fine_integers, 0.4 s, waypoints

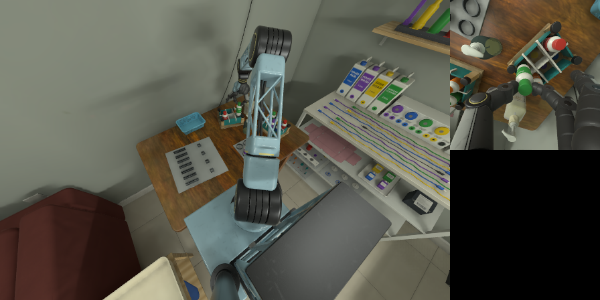R 725 -464 203, 3 2 -100, 91 42 3, 19, tips 0 -22 175, 30 95 176, 0 20 177, -30 95 176. Camera 0 162 948, 47 -32 -82, -56 -83 0
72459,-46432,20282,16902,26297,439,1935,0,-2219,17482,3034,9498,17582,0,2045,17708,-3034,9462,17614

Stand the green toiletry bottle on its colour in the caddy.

72457,-46437,18782,16891,26282,430,451,0,436,16283,3034,9459,17599,0,-2006,15556,-3034,9512,17597
